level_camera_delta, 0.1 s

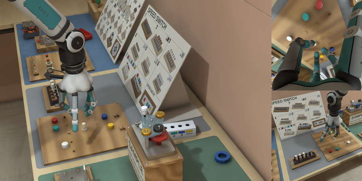R -226 767 1213, 0 100 0, 96 0 28, 30, tips 0 -23 147, 112 -36 130, 14 18 147, -14 18 147, -107 -34 134. Camera 1642, -3 50 87, 100 6 0

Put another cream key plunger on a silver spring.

R506508491499500500499t500500500i502500499m500500500r501499500l496499496
